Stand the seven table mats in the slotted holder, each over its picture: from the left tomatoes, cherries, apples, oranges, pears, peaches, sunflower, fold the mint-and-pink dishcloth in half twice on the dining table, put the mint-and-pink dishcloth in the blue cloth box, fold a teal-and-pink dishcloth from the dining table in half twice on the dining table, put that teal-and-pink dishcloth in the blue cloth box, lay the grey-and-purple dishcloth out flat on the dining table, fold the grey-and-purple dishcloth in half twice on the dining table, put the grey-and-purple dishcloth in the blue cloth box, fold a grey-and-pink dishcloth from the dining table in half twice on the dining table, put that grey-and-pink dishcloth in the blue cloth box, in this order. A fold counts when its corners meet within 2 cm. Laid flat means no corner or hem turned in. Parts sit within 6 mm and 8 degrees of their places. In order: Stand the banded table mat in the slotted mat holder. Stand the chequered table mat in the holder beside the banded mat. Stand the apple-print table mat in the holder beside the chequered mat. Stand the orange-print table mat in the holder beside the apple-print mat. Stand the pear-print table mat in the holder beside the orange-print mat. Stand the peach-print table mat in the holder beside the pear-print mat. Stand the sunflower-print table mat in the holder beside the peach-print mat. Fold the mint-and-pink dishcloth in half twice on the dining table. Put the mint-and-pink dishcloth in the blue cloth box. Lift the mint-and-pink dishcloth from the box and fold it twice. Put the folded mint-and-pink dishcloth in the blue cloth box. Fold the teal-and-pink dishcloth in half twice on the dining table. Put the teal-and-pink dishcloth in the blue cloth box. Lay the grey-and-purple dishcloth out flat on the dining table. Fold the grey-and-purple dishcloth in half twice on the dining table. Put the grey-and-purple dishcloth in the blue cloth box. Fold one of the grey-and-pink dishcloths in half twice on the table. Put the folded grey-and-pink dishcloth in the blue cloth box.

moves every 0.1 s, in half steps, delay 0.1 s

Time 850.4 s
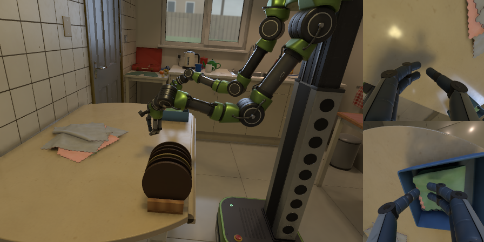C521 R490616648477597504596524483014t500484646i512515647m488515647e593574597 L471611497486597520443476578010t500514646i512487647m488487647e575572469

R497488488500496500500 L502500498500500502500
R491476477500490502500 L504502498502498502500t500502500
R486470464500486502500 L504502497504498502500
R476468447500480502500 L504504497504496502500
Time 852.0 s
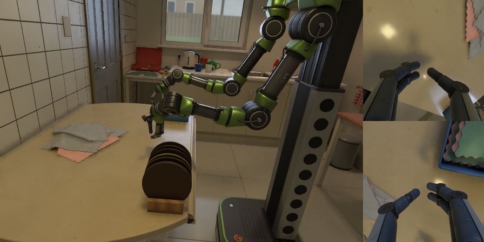C521 R465613593474596494593526524014t500484646i512515647m488515647e582571586 L473614495478594526440466573014t500516646i512485647m488485647e582575468

R463512393498484502500 L504504498503496504500
R464514395500486502500 L504504498504496502500
R466512401500486502500 L504504498504496502500
R473510420500488502500 L504502498504498502500
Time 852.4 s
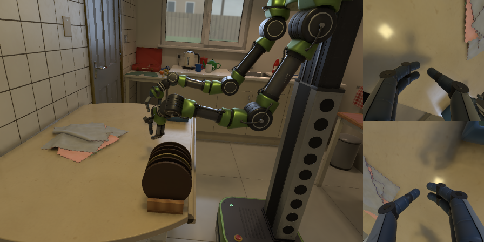C521 R459616578475596491591527531014t500484646i512515647m488515647e576568582 L473615495476593527439464571014t500516646i512485647m488485647e583575468

R480504445
R491502471
L502498500
hold
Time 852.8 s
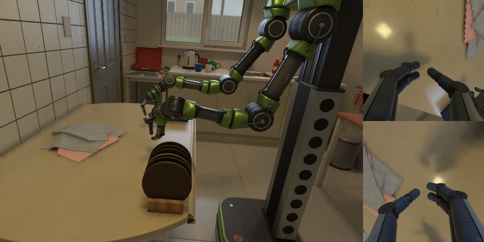C521 R456616570474596490590527534014t500484646i512515647m488515647e573567579 L473615495475593528439463570014t500516646i512485647m488485647e584576468

hold
hold
B504500500
B511500500
L500500500 B520500500
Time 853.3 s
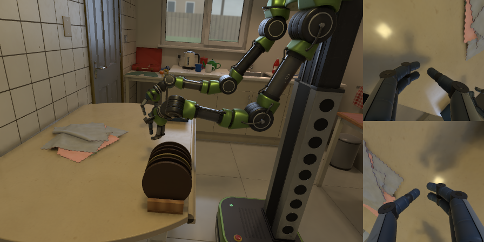C521 R455616570474596490590528534014t500484646i512515647m488515647e572567580 L472615495475593528439462570014t500516646i512485647m488485647e582576468

B528500500
B536500500
B542500500
B547500500
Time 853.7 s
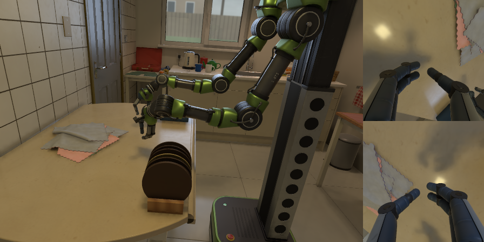C521 R440617571474596490590527534014t500484646i512515647m488515647e557566581 L457615496475593528439463570014t500516646i512485647m488485647e568575469

B551500500
B554500500
B555500499
B555500499
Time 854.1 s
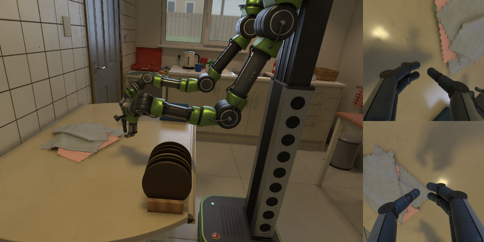C521 R415617573474596490590527534014t500484646i512515647m488515647e535566582 L432615498475593528439463570014t500516646i512485647m488485647e546576471

B555500500
B553500500
B549500500
B544500500
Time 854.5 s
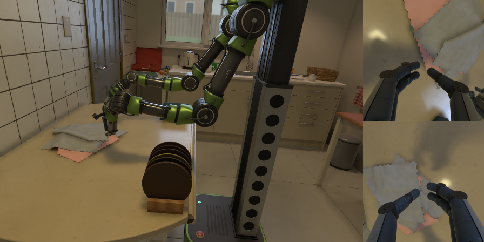C521 R396617575474596490590527534014t500484646i512515647m488515647e513567584 L413616500476593528439463570014t500516646i512485647m488485647e524576472

B538500500
B531500500
B524500500
B516500500
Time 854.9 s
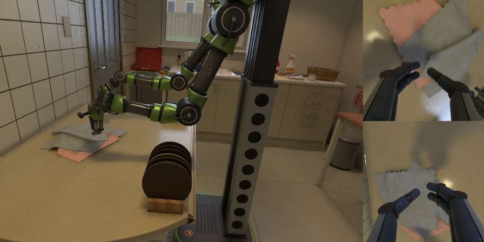C521 R382617576474596490590527534014t500484646i512515647m488515647e500567585 L399616501476593528439463570014t500516646i512485647m488485647e511576473

B507500500
hold
hold
R504504500496498500500 L504506500
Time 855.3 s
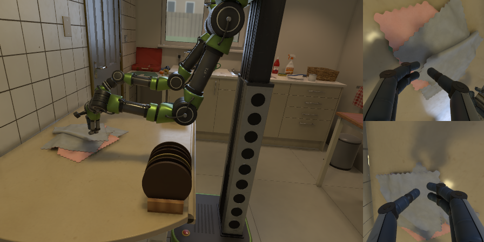C521 R381616576474596490590528534014t500484646i512515647m488515647e498567585 L398615501475593528439463570014t500516646i512485647m488485647e509576473

R500520502492498497500 L498520500502500500500
R500540502487496494500 L498540500504500502500
R504554502483494494500 L500552498
R508554503483494494500 L502556496503500504500
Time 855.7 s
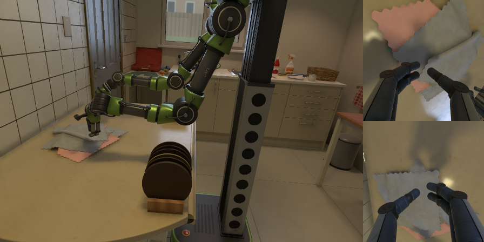C521 R381622576477596484590527534014t500484646i512515647m488515647e496565586 L397621501475592530440461570014t500516646i512485647m488485647e509576473

R508548503484494496500 L504548498
R504540502490496497500 L504542498
R504538500492498497500 L502538500
R502534500 L500534500
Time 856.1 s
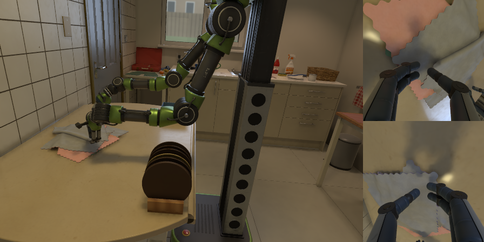C521 R382630576480595476590528535014t500484646i512515647m488515647e493563588 L397629501473591531440460569014t500516646i512485647m488485647e509576473

R502528502496500500500 L500526500
R502522500 L502520500
R502516500 L504514500
R502512500 L502512500
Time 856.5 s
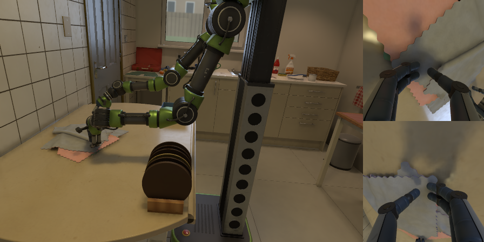C521 R381635576480595474590528534014t500484646i512515647m488515647e491562589 L397634501473591530440459569014t500516646i512485647m488485647e508576473

R502510500 L502510500
R502508500 L502508500
L502504500
L502502498
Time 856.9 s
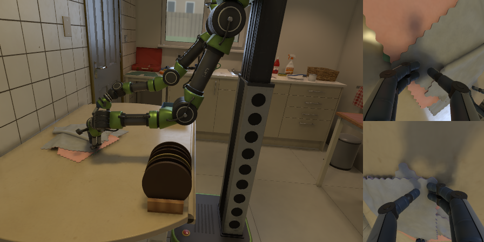C521 R381636576480595474590528534014t500484646i512515647m488515647e490561589 L397635501473591530440459569014t500516646i512485647m488486647e508575473

R504500500
Lm500499500
L502500500i500500499
Ri500501500
hold
Lm500498500
Ri500502500
R504498502 Li500500501
R505498507500498500500i500502501 Lm500498501
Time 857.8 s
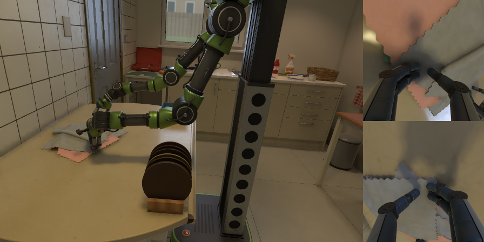C521 R382637576480595474590528534013t500484646i512514646m488515647e490561589 L397635500473591530440460569013t500516646i512485646m488486646e508575473

R508498515
R512498520498498500500i500502501 Lm500498501
R513498524 Li500499500
R515498528 Lm500497501
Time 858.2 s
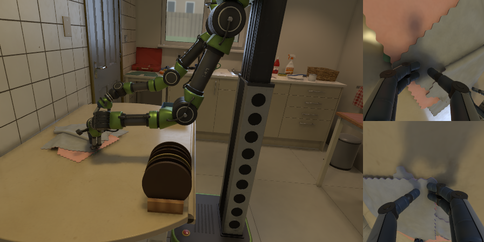C521 R383637579481594473590528535014t500484646i512515646m488515647e491562590 L397635500473591530440460569013t500516646i512485647m488486646e508575473

R516498534502502500500
R519500539506504503500
R521500539510506503500
R521500541510506503500
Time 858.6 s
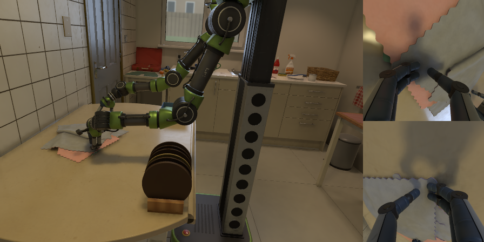C521 R386637586479595477590528534014t500484646i512515646m488515647e495565592 L397635501473591530440460569014t500516646i512485647m488485646e508575473

R523500543510506503500i500502501 Lm500497502
R522500547510506503500
R524500549508506503500
R524498551508506503500
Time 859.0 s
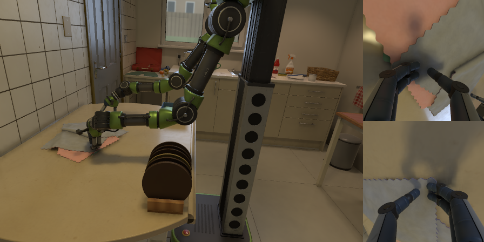C521 R390637595477596483591528532014t500484646i512515647m488515647e501568593 L397635500473591530440459569014t500516646i512485647m488485647e508575473

R526500552506506503500
R524500547506504503500
R521500543506504503500 Lm500497500
R518498536
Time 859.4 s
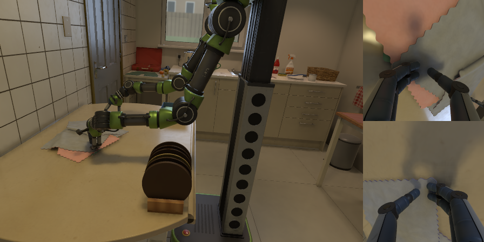C521 R393637602475596486591528531014t500484646i512515647m488515647e505570594 L397635500473591530440460569014t500516646i512485647m488485647e508575473

R513500526504502500500
R508500517502502500500
hold
hold
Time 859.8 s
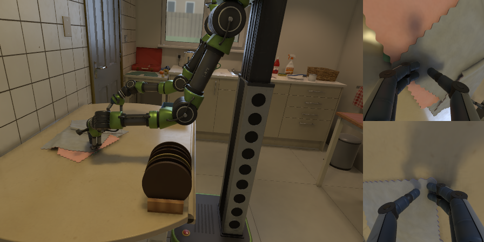C521 R395637606474596488591528530014t500484646i512515647m488515647e507571595 L397635501473591530440460569014t500516646i512485647m488485646e508575473

hold
R506498503
R509498509
R514500520
R519500528502502500500 Lm500498501
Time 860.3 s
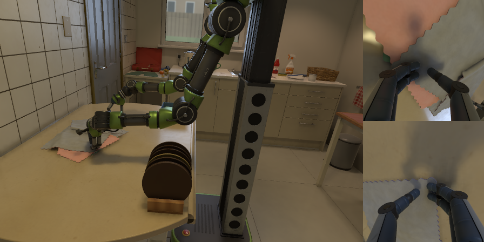C521 R396637607474596488591528530014t500484646i512515647m488515647e508571595 L397635501473591530440460569014t500516646i512485647m488485646e508575473

R525500539
R529498544502502500500i500503501
R530498548502502500500
R530500550
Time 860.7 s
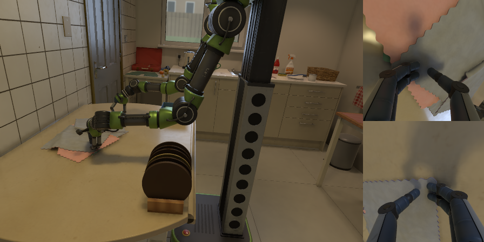C521 R400637615474596490592528529014t500484646i512515647m488515647e511572597 L397635501473591530440460569014t500516646i512485647m488485647e508575473

R530500550502502500500
R530500548504502500500
R531500544
R527500540
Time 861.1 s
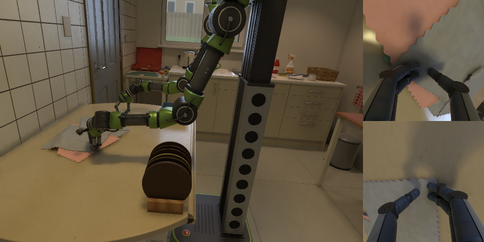C521 R405637623474596491592528529014t500484646i512515647m488515647e514573598 L397635501473591530440460569014t500516646i512485647m488485647e508575473

R520500531
R512500520
R507500511
Rm500501500
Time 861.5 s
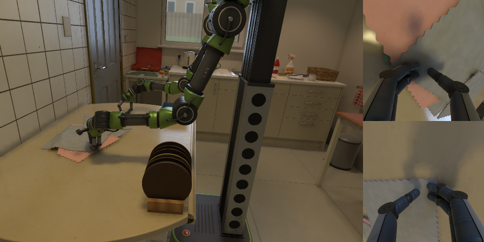C521 R407637627474596492592527529014t500484646i512515647m488514647e515574600 L397635501473591530440460569014t500516646i512485647m488485647e508575473

hold
hold
R504498502 Li500499501
R507498507i500502500
R514500514
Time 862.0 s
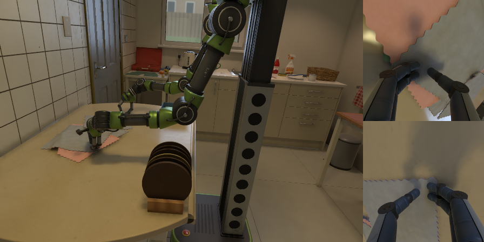C521 R408637628474596492592527528014t500484646i512515647m488515646e515574600 L397635501473591530440460569014t500516646i512485647m488485647e508575473

R518500520 Li500499500
R521500525i500502501
R523498529
R525498527
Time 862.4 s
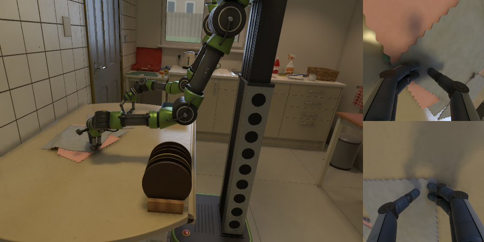C521 R411637632474596492592527529014t500484646i512515646m488515646e517574601 L397635501473591530440460569014t500516646i512485647m488485647e508575473

R523498527
R520500521
R512500514
R507500507i500501501
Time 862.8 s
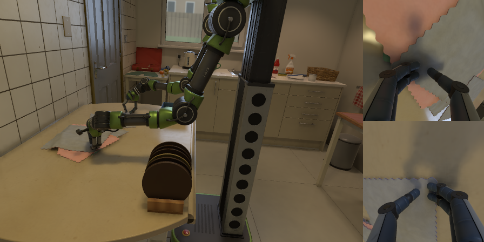C521 R414637636474596492592528528014t500484646i512515647m488515646e518575601 L397635501473591530440460569014t500516646i512485647m488485647e508575473

hold
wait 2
R502494500
R502490500
R502480500i500502500
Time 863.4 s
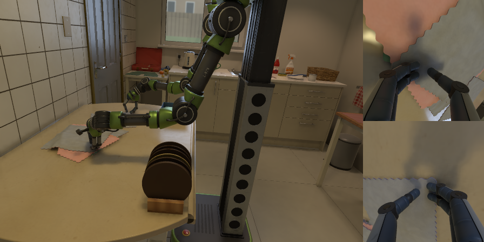C521 R414637636474596492592527528014t500484646i512515647m488515646e519575601 L397635501473591530440460569014t500516646i512485647m488485647e508575473

R503472494i500501500
R507466477500492502500i500499499 Li500500499
R512470455500482502500
R518476432500470500500
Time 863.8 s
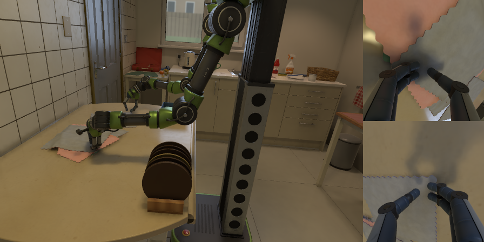C521 R415633634474596491591528530014t500484646i512516647m488515646e520575600 L397635501473591530440460569014t500516646i512485646m488485647e508575473

R522484416500464500500 Li500500501
R523490408500460500500 Li500500501
R524492406500460500500
R524492406500460500500
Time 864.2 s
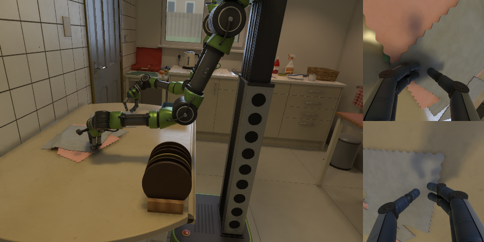C521 R418630620476596486583528549014t500484646i512515646m488515646e524577596 L397635501473591530440460569014t500516646i512485647m488485647e508575473

R524492406500460500500
R524492404498458500500
R524492404498458500500
R524494404498458500500
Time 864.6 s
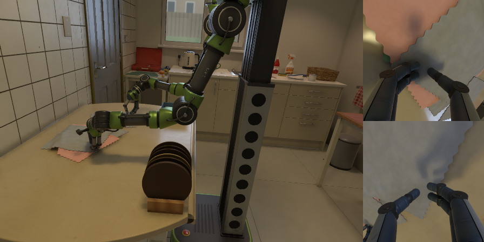C521 R422629604480596481569528567014t500484646i512515646m488515646e525578593 L397635501473591530440460569014t500516646i512485647m488485647e508575473

R523496408500460500500
R520502422500466500500
R514506437500474500500
R510512451498480500500
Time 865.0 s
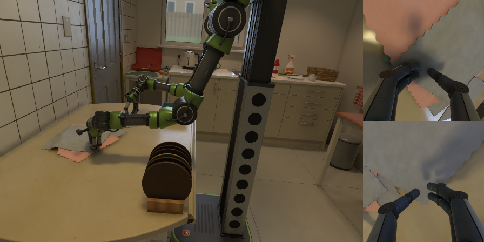C521 R425629589485596478552527581014t500484646i512515646m488515646e526578590 L397635501473591530440460569014t500516646i512485647m488485647e508575473

R509516459498484500500
R509518463498484500500
R508520465500486500500
R506520470500488500500 Li500499500
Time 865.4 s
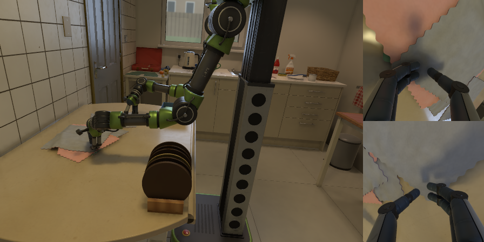C521 R427632581487596475543528586014t500484646i512515646m488515646e525578589 L397635501473591530440460569014t500516646i512485647m488485647e508575473

R504518480500492500500
R503516490
R502512496
R502512498
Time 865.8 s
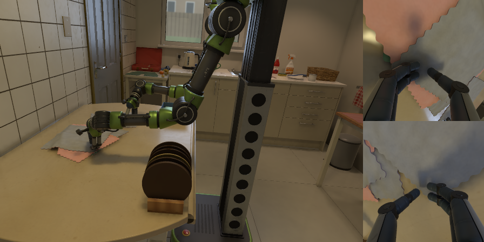C521 R427635578489596475539528588014t500484646i512515646m488515646e525578589 L397635501473591530440460569014t500516646i512485646m488485647e508575473

R502510498
R502508500
R502506500
hold
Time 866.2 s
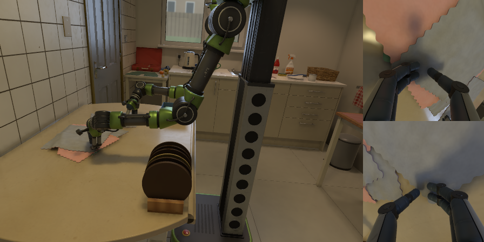C521 R427637578489596475539528588014t500484646i512515646m488515646e525578589 L397635501473591530440460569014t500516646i512485646m488485647e508575473

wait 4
R500500500
Ri500500501
Rm500500501
hold
hold
Ri500501500 Li500499501
R502500498m500501500
R505500495
R509500489i500502500
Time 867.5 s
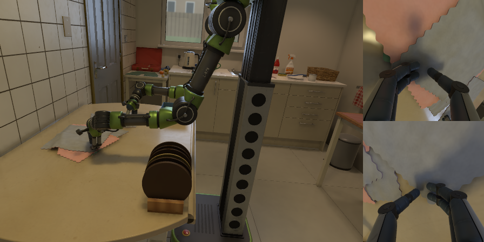C521 R427637578489596475539528588013t500484646i512514647m488514647e525578589 L397635501473591530440460569014t500516646i512485647m488485647e508575473

R517500480500504500500
R526500471500506500500
R533500460500508500500m500502501
R540500454500508500500
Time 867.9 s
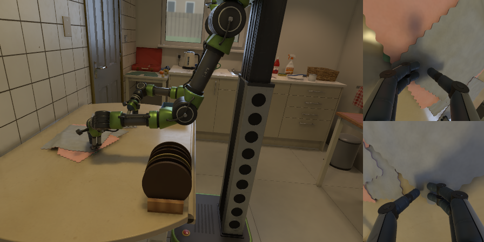C521 R430637575488596475541527587014t500484646i512515646m488514646e530579587 L397635501473591530440460569014t500516646i512485647m488485647e508575473

R542500451500510500500
R542502451500510500500 Li500500499
R544502451500510500500i500500501
R544502451500508500500
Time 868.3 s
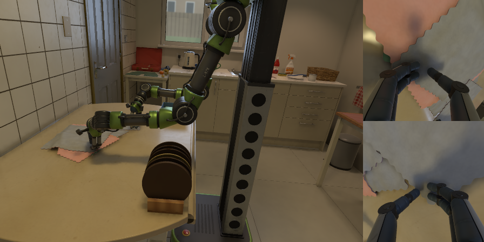C521 R436637566487596476546527585014t500484646i512516646m488515647e539581585 L397635500473591530440460569014t500516646i512485646m488485647e508575473

R546502451500508500500
R548502453500508500500m500502500
R550502456500508500500 Li500500501
R549502458500506500500
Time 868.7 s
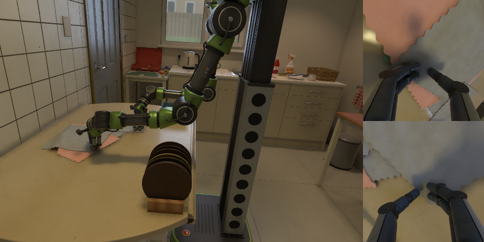C521 R444637558486596478550527582013t500484646i512514647m488515646e548581584 L397635500473591530440460569014t500516646i512485646m488485647e508575473

R551500458500506498500 Lm500497501
R551502458500506498500
R551502458500506498500i500502500
R549502458502506498500
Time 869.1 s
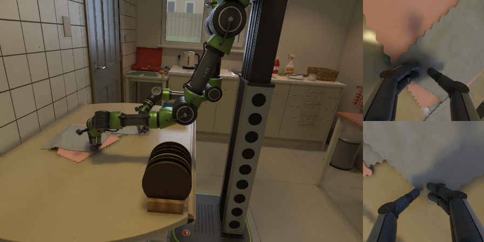C521 R453637551486597479554525580014t500484646i512514647m488515646e556581585 L397635500473591530440460569014t500516646i512485647m488485647e508575473

R547502461502506498500m500501501
R542500467 Li500499500
R533500476500504500500i500502501
R522502483
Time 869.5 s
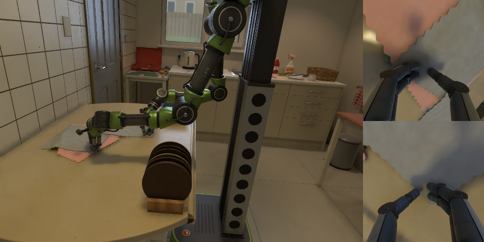C521 R459637545486597481556524579014t500484646i512515646m488515646e562580587 L397635500473591530440460569014t500516646i512485647m488485647e508575473

R513502490
Rm500502501
hold
hold
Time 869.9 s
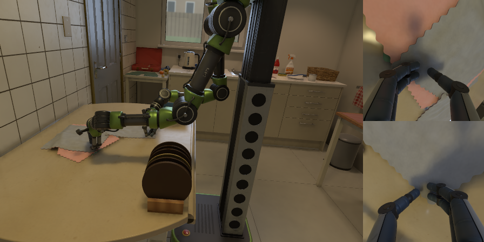C521 R461637544485597481557524579014t500484646i512515647m488515647e564580587 L397635500473591530440460569014t500516646i512485647m488485647e508575473

R506502499
R512502497500498500500
R523502495500496498500
R533502492502494498500
R545502491502490498500
